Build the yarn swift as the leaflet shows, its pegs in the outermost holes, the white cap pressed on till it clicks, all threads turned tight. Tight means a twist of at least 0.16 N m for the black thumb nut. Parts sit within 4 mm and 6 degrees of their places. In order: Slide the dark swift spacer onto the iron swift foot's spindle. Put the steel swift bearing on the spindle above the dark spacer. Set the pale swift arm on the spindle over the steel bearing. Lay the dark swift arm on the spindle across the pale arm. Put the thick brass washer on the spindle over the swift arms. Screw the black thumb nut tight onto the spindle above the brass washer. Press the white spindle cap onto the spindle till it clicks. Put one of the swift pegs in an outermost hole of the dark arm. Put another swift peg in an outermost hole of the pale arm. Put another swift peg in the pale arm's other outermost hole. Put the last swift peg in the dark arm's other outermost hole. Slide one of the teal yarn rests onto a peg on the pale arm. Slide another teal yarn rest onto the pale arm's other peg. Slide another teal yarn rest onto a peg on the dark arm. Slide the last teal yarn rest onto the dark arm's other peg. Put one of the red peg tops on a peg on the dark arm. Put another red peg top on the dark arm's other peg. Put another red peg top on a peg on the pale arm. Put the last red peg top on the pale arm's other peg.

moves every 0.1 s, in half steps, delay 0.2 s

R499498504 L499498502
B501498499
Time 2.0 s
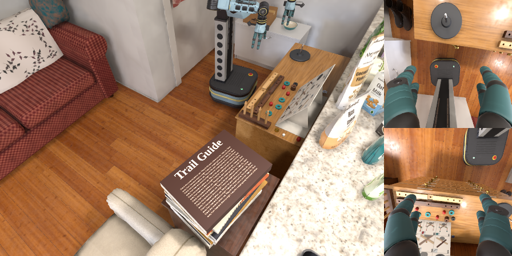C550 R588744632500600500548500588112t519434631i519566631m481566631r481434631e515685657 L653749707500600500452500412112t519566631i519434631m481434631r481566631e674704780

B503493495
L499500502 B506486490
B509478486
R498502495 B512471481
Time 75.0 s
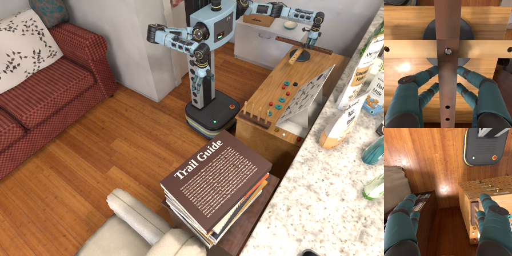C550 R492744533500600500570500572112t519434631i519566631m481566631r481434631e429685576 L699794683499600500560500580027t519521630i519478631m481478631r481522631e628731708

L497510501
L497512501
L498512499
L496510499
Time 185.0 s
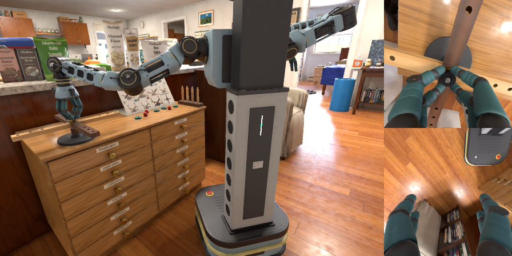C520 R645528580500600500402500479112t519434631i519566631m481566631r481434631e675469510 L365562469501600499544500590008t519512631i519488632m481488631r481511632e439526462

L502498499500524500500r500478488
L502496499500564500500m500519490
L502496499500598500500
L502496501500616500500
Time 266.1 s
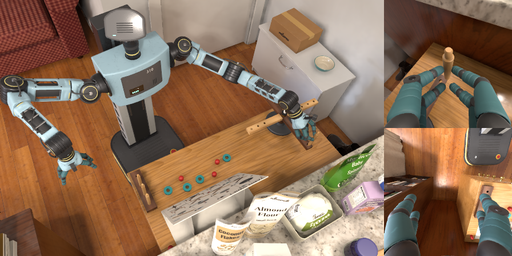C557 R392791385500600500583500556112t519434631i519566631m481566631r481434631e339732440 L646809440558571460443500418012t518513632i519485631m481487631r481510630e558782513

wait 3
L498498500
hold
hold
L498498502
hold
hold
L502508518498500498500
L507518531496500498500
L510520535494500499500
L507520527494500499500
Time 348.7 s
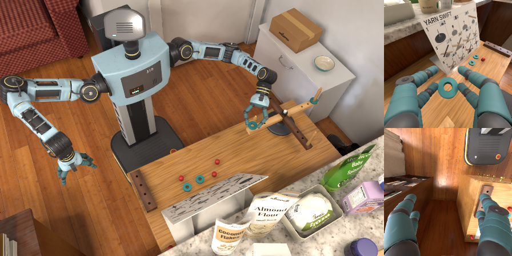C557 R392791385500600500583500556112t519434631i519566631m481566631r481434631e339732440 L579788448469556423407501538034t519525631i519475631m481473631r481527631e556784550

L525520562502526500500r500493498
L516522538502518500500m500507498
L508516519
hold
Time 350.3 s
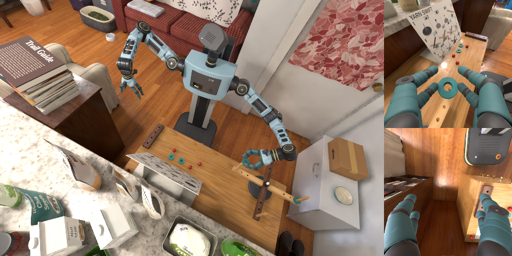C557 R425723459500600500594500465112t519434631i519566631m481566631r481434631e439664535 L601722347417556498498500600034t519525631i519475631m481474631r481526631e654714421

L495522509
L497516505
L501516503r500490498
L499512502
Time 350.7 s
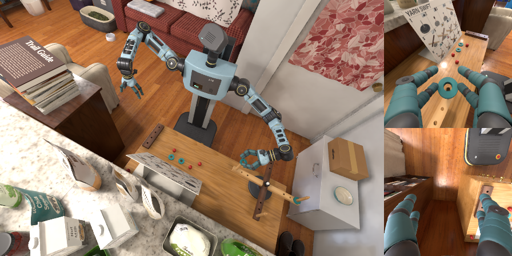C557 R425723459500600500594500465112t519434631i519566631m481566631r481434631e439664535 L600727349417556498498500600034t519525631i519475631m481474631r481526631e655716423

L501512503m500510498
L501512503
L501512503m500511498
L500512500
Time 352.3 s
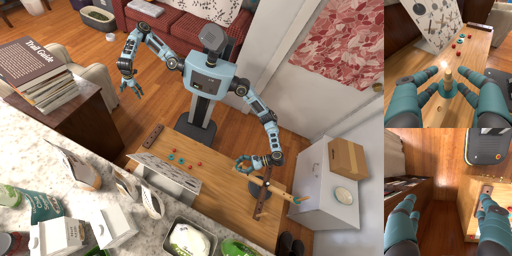C557 R425723459500600500594500465112t519434631i519566631m481566631r481434631e439664535 L600749349417556499498500600034t519525631i519475631m481474631r481526631e652725426

L499524502r500488497
hold
L502504501
Lm500513496
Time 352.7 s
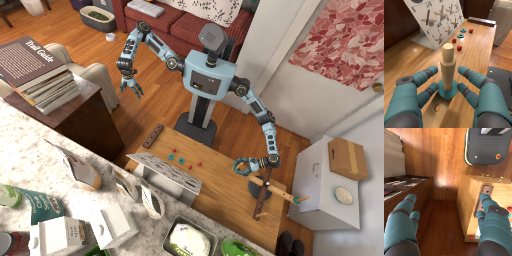C557 R425723459500600500594500465112t519434631i519566631m481566631r481434631e439664535 L599756349417556498498500600034t519525631i519475631m481474631r481526631e651727426

hold
hold
Lt500509500i500491500m500503498r500498498
Lm500502498r500500498
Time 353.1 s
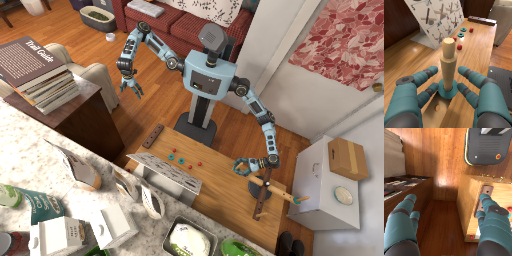C557 R425723459500600500594500465112t519434631i519566631m481566631r481434631e439664535 L600757349417556498498500600034t519525631i519475631m481474631r481526631e651727426

Lm500500499r500501499
Lt500503500m500499499r500501499
Lm500498500r500502500
Lm500497500r500503500
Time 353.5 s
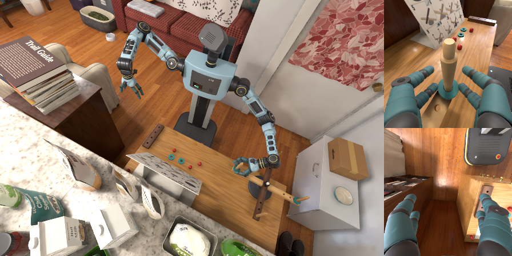C557 R425723459500600500594500465112t519434631i519566631m481566631r481434631e439664535 L600757349417556498498500600051t519534631i519466631m481473630r481528630e651727426

Lm500494501r500505501
Lm500494501r500505501
hold
hold
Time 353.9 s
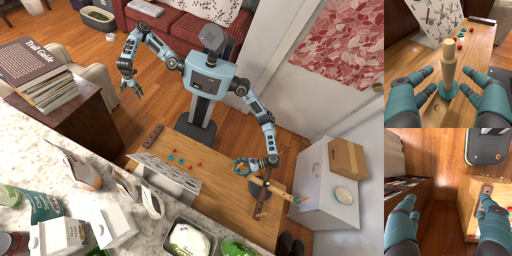C557 R425723459500600500594500465112t519434631i519566631m481566631r481434631e439664535 L600757349417556498498500600052t519534631i519466631m481468631r481533631e651727426

hold
L503480504t500498500i500504500m500504500r500496500
L503460502t500494499i500510499m500510499r500490499
L499450502500498500500t500497500i500504500m500504500r500496500
L491448500500494500500t500501500i500498500m500498500r500502500
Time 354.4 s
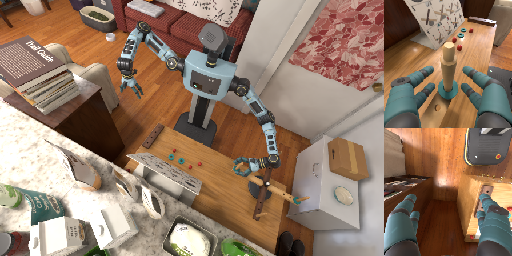C557 R425723459500600500594500465112t519434631i519566631m481566631r481434631e439664535 L600754349417556498498500600046t519532631i519469631m481470631r481531631e652726426

L475440500499488502500e516480504
L460428498499482502500
L445416497499476502500
L430408493501474503500
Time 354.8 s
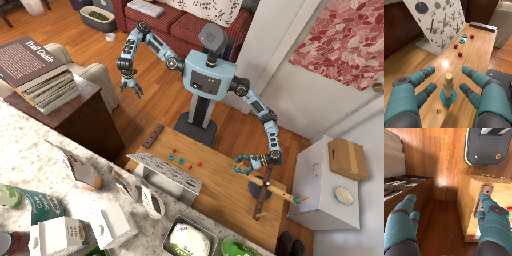C557 R425723459500600500594500465112t519434631i519566631m481566631r481434631e439663535 L596743348418556493492501600048t519533631i519468631m481469631r481532631e655722427

L417408493501470503500
L406412491499470502500
L395424492499468502500
L388438492499468502500
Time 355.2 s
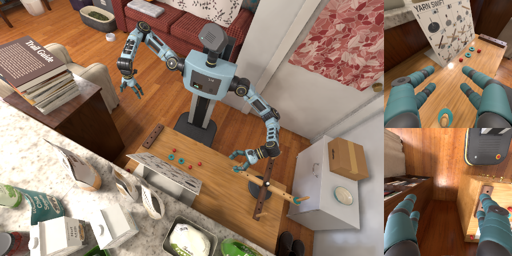C557 R425723459500600500594500465112t519434631i519566631m481566631r481434631e439663535 L582727347420557479474500597049t519533631i519468631m481468631r481532631e656718425

L380458497499468502500
L375476501498470503500
L373500507498470503500
L374522512498470503500
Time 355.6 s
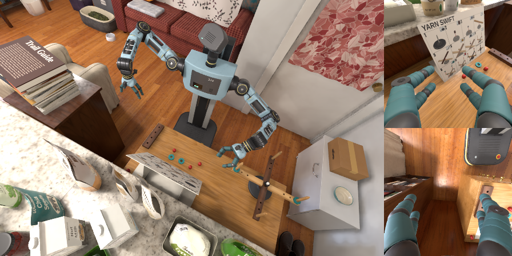C557 R425723459500600500594500465112t519434631i519566631m481566631r481434631e439663535 L561719346426557464456500590049t519533631i519468631m481468631r481532631e650717417

L381542520499468502500
L389558527497468501500
L399570533497468501500
L408580538497468501500
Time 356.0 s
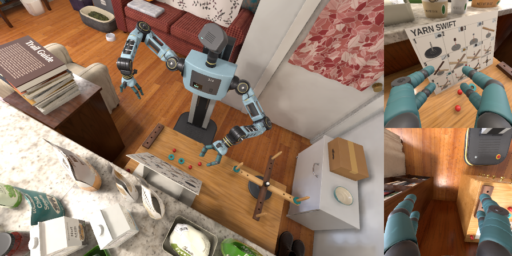C557 R425723459500600500594500465112t519434631i519566631m481566631r481434631e439663535 L539726348434557450439500579049t519533631i519468631m481468631r481532631e636725411

L416590544499468502500
L425596548499470502500
L436600553499480502500
L446602555e458550538
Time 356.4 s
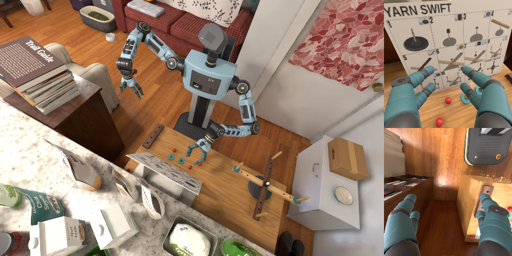C557 R425723459500600500594500465112t519434631i519566631m481566631r481434631e439663535 L524742355445556438425500566049t519533631i519468631m481468631r481532631e622738413

L461598554e477540537
L474590547e489532535
L488572537
L499556527
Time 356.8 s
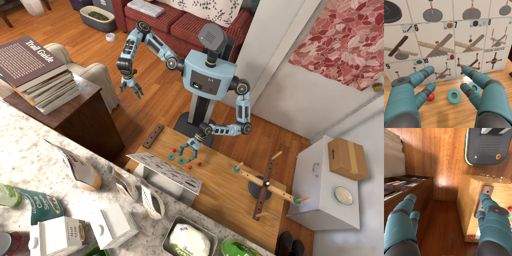C557 R425723459500600500594500465112t519434631i519566631m481566631r481434631e439664535 L516759364447556436422500563049t519533631i519468631m481468631r481532631e617746420

L502534517
hold
hold
hold
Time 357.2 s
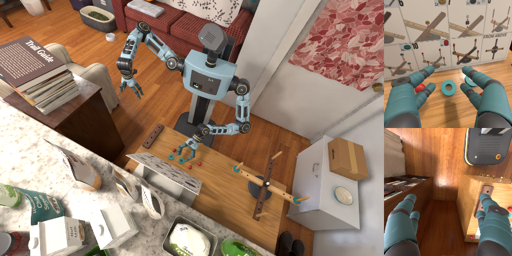C557 R425723460500600500594500465112t519434631i519566631m481566631r481434631e439664535 L515767368447555436422500563049t519533631i519468631m481468631r481532631e617748424

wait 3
L497516494
L491534488501500498500
L489544487
L493540492
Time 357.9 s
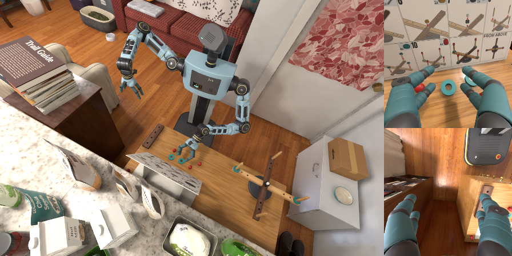C557 R425723460500600500594500465112t519434631i519566631m481566631r481434631e439664535 L515769367447556436422500563049t519533631i519468631m481468631r481532631e616749424

L497536496
L500530500e498502503
L502520501
L502510501
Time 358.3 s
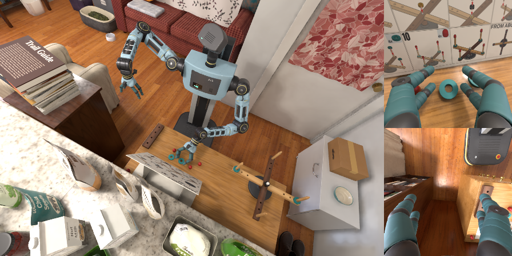C557 R425723459500600500594500465112t519434631i519566631m481566631r481434631e439664535 L513776365448556436422500563049t519533631i519468631m481468631r481532631e614750425

hold
hold
hold
hold
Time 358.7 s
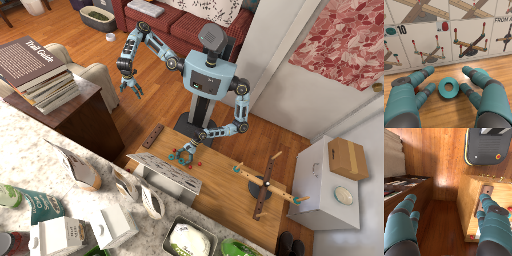C557 R425723460500600500594500465112t519434631i519566631m481566631r481434631e439664535 L513778366448556436422500563049t519533631i519468631m481468631r481532631e614750425

hold
L502500501
L502502501
Lm500499501
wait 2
Lt500495500i500505500m500505500r500495500
hold
Lt500495500i500505500m500505500
L500502500t500496500i500504500m500505500r500496500
Lm500505500
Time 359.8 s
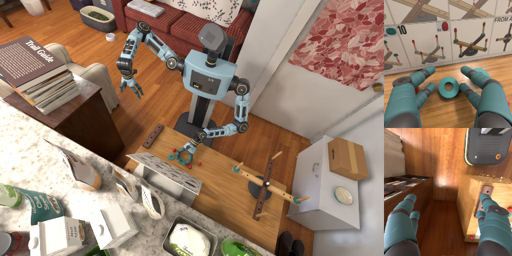C557 R425723460500600500594500465112t519434631i519566631m481566631r481434631e439664535 L513778365448556436422501563041t519529631i519471631m481469631r481529631e614750425

Lt500501500i500501500m500502500r500500501
Lt500497500i500506499m500507499r500495499
Lt500492498i500512497m500513497r500488497
L502494501t500488497i500518495m500520495r500482495
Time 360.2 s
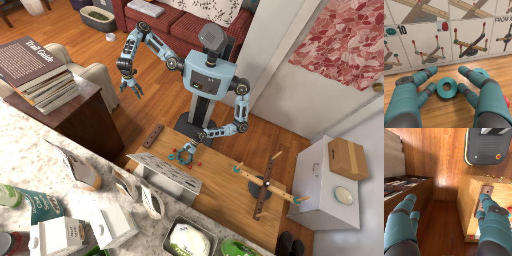C557 R425723460500600500594500465112t519434631i519566631m481566631r481434631e439664535 L513778365448556436422501563036t519527631i519474631m481470631r481526631e614750425

L502480501t500502501i500496501m500504500r500501501
L503464499m500504500r500502501
L506450497
L517438486m500504500
